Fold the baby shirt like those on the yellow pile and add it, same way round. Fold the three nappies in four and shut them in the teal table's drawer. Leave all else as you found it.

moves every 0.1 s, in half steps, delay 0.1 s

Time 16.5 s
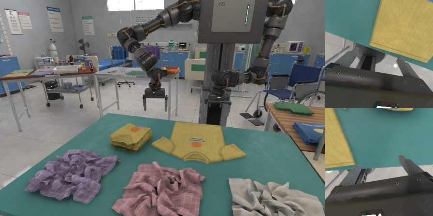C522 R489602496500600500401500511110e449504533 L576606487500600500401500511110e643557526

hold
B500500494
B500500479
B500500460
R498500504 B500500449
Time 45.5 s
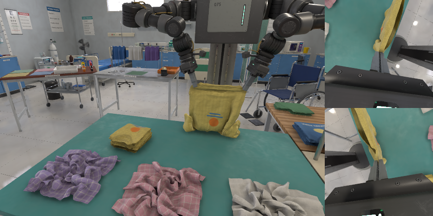C522 R541560470533594490460504408003e463476499 L595560455466594509513495599002e678485437

R488544459503510507500 L488544459497490493500
R488544458502510506500 L489544457499490492500
R488544458502510506500 L489544457497490493500
R488544458500510506500 L489544455498490494500
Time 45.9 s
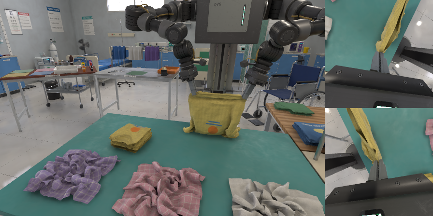C522 R539568463529595490454504411003e467480495 L593568448470595506506496600002e673488437

R488544458501512508500 L488544458498490494500
R487542456501512508500 L489544457497488493500e470512499
R488542458501512508500 L489542457497488493500
R488542458500510506500 L489542457497488493500
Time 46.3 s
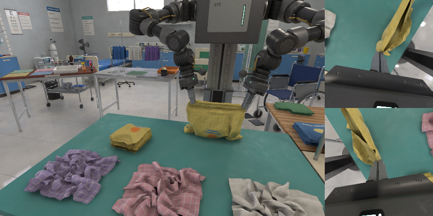C522 R537577454524597489448503414003e472484492 L591577440474596503500497600002e668492437

R488542459500510506500 L488540459498490494500
R488540459500510506500 L489540461496490495500
R489538461500510506500 L489538461496490495500
R490536463500510506500e530512484 L492536462496490495500
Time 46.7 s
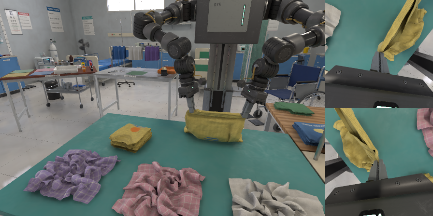C522 R535584447519597488443501418003e478489489 L589585432477597500493499600002e662495438

R491536465500510506500 L491534465498490494500
R491532465498510507500 L491532467498492494500
R490530469500508506500 L492532469496492495500
R491526471500508504500 L493528471497492497500
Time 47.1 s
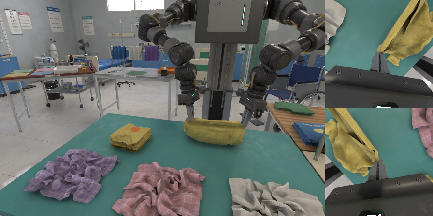C522 R533591440515598487438499421003e484492486 L587591425481598497487500599002e656498439

R492524475500506504500 L494524474497492497500
R494522479499506503500 L493520477
R495518481499506503500 L495518481497496497500
R494514485499506503500 L496514484497496499500
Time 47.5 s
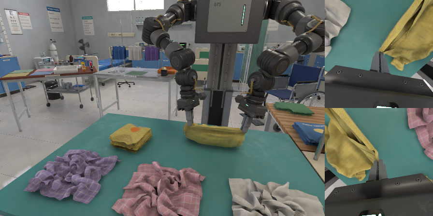C522 R532596435512598487435498424003e489495484 L586596420483598495483502599002e651500440

R495510487 L497510488499496498500
L499506492
R499502498
hold
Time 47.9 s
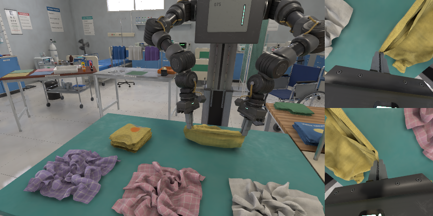C522 R531597433511598486434497425003e491496483 L585598418484598494482503598002e648501440

L501500502
hold
R500500500
hold
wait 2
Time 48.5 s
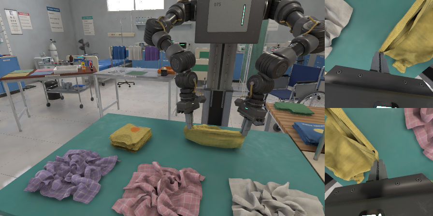C522 R531598433511598486434497425003e491496483 L585598418484598494482503598002e648501440

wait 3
L500498500
R500498500e497500497 Le502498495
Re495502498
Re492506497 Le506508493
Re491508499 Le508510493
Re490510497 Le508514493
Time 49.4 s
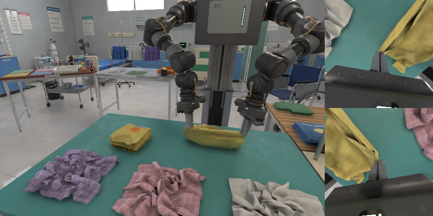C522 R531598433511598486434497425003e490497483 L585598418484598494482503598002e648501440

R500498500e488512498 Le510514492
Re488512498 Le510516492
Re488514498 L500498500e509516490
Re488516498 Le509516490
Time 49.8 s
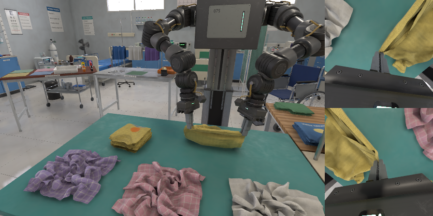C522 R531598433511598486434497425003e488499483 L585598418484598494482503598002e650504438

Re488518498 Le509520490
R500498500e488518498 Le509520490
Re488518498 Le507520491
Re491518499 Le507520491
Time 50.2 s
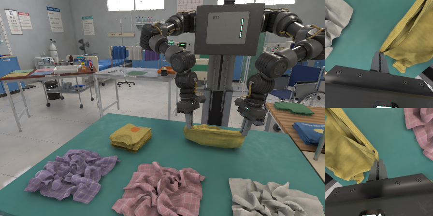C522 R531598433511598486434497425003e486502483 L585597418483598494482503598002e652508436

Re491518499 Le506520493
Re493518498 Le506520493
Re493518498 Le504520494
Re494518500 Le504520494
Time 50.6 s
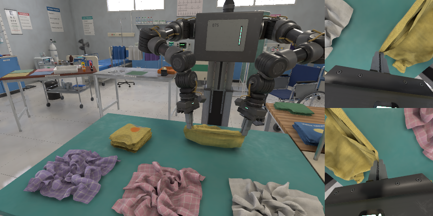C522 R531597433511598486434497425003e484505483 L585597418484598494482503598002e653512435

Re496516500 Le504518494
R500500500e496516500 Le502518495
Re496516500 Le500516496
Re496514501 L500500500e501514497
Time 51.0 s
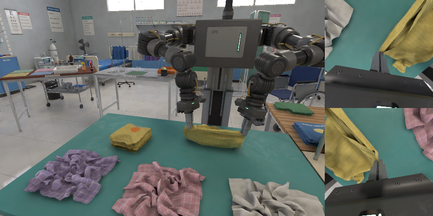C522 R531597433511598486434497425003e482509483 L585597418484598494482503598002e654515434

Re498512501 Le501512497
Re498510501 Le501510497
R500502500
Re500506500 Le502508499
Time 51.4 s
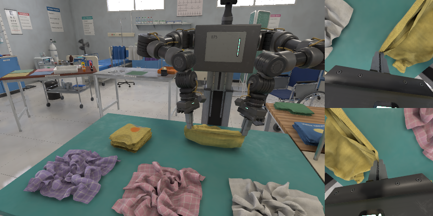C522 R531597433511598486434497425003e482511483 L585597418484598494482503598002e654518433

L501502502
L501504502
hold
hold
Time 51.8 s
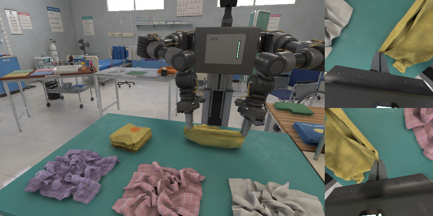C522 R531597433511598486434497425003e482512483 L585598418484598494482503598002e654519433

hold
R499508496499504503500 L498506494497498499500
R496512489 L497512488497494499500e491492499
R493520483499508503500 L495518483497492497500e487488501
R491522478499508503500 L496520478497492497500e483490500
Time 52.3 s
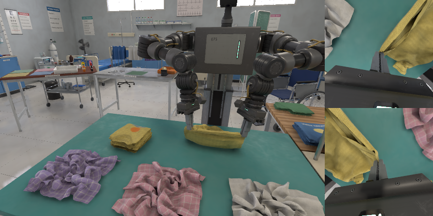C522 R531599432510598486433496426003e482512482 L585599417484598493480504598002e654519433

R492526475498510505500 L494524474495492498500
R492528473496510506500 L495528470495490498500
R491532471496512506500 L494530468495488498500
R489532468496512506500 L494532468494488496500
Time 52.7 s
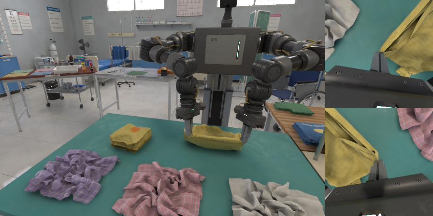C522 R529604427506598484429493430003e485515481 L584604412486598490474507596002e650519433

R489534466496512506500 L491534467492488497500
R489532466496510506500 L491534467492490497500
R489532468496510506500 L493530466493490498500
R490528469496510506500 L494528468495490498500
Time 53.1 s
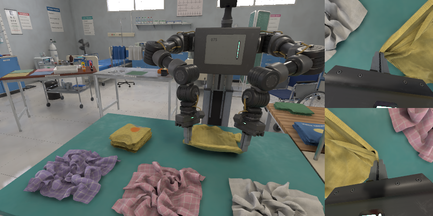C522 R527610421502598482424489436003e490519478 L582610406489598485468511594002e645522434

R492528473495510504500 L495528470495490498500
R490526474497508503500 L493526472495492498500
R490524474497508503500 L494522474495494498500
R490520476497506503500 L495520476495494498500
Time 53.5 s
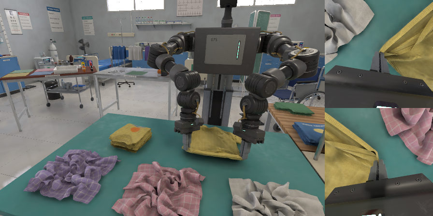C522 R526615416498598479421486440003e495523477 L581615400491598481463514592002e640526436

R491520478495506504500 L497520475495494498500
R490520476497506503500 L497520475496494500500
R491520478497506503500 L495518476496494500500
R492516480497506503500 L498518477
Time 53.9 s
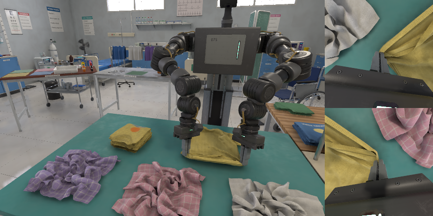C522 R524619411496597478419484443003e499526475 L580619396492597479460517590002e635528437

R494514485 L497514482497496499500
R495510487499504503500 L499510487
L500504494497498499500
hold
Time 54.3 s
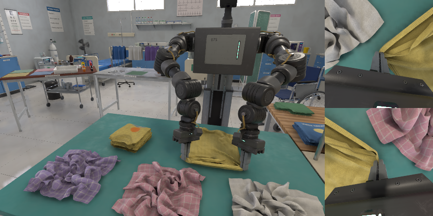C522 R523622408494597477418482445003e503528474 L579621393493597477458518589002e631530439

hold
hold
hold
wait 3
R498500501500500500510 L502500499500500500510
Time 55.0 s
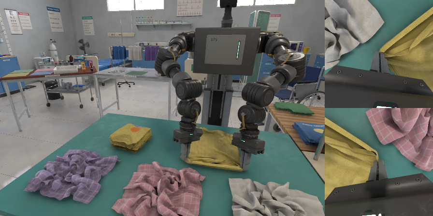C522 R523622408494597477418482445003e504529474 L579621393493597477458518589002e631530439

R498500501500500500505 L502500499500500500507
hold
hold
L499500503500500500497
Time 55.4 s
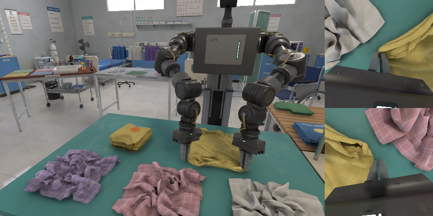C522 R523622408494597477418482445006e503529474 L579621392493597477458518589008e631530439

hold
L498500501500500500506
L500500500
hold
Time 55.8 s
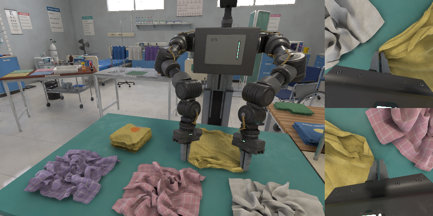C522 R523622408494597477418482445006e504529474 L579621392493597477458518589006e631530439

hold
R500498500500500500512 L500500500500500500512
hold
hold
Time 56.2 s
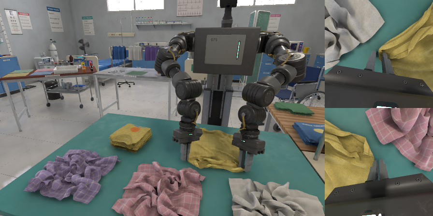C522 R523622408494597477418482445006e504529474 L579621392493597477458518589018e631530439

hold
hold
L500498500
R500500500498500501510 L500498500500500500510
hold
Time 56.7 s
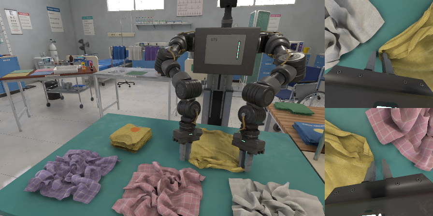C522 R523621408494597477418482445018e504529474 L579621393493597477458518589018e631530439

hold
hold
R501500502502500499506 L500500500500500500506
R501498502
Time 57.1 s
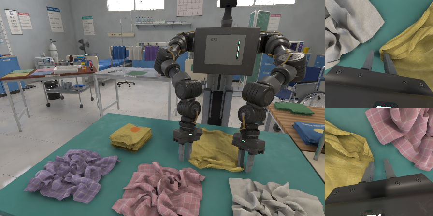C522 R523621408494597476418481446028e503529474 L579621392493597477458518589028e631530439

L500498500
R500494500 L501494502
R500490500501500502504 L501488502502500499503
R498482501503500501500 L503484501
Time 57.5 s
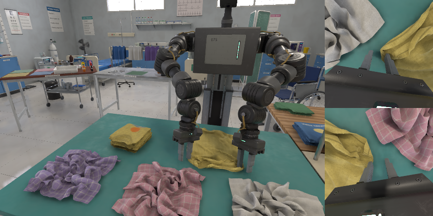C522 R523621408494597477418482445034e503528474 L579621392493597477458518589034e631530439

R498478501504500499500 L502480499504500499500
R496476501506500498500 L504476499504500499500
R496474501 L504472499506500498500
R496474501506500498500 L504472499506500498500
